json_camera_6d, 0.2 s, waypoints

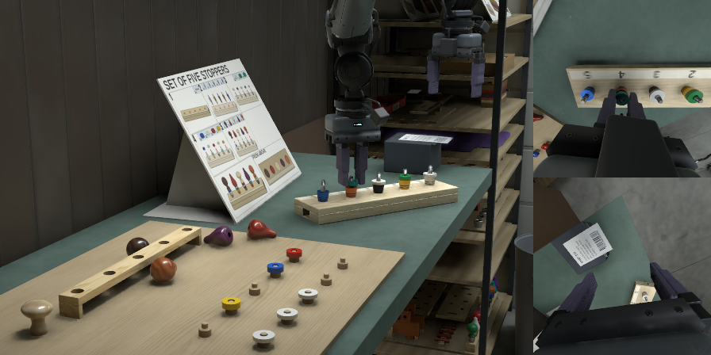R 414 -194 1816, 1 97 23, 76 15 -64, 94. L 163 1 1578, 1 97 23, 96 -7 28, 24. Base. Camera 439, -1 -97 -23
{"right": {"position": [0.414, -0.194, 1.816], "rotation": [0.654, -0.181, 0.735, 0.757, 0.147, -0.637], "gripper": 0.094}, "left": {"position": [0.163, 0.001, 1.578], "rotation": [-0.294, -0.219, 0.930, 0.956, -0.073, 0.285], "gripper": 0.024}, "base": [0.000, 0.000, 0.000]}

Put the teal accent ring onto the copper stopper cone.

{"right": {"position": [0.414, -0.194, 1.815], "rotation": [0.653, -0.180, 0.735, 0.757, 0.150, -0.636], "gripper": 0.094}, "left": {"position": [0.163, 0.007, 1.579], "rotation": [-0.296, -0.215, 0.931, 0.955, -0.073, 0.286], "gripper": 0.036}, "base": [0.000, 0.000, 0.000]}
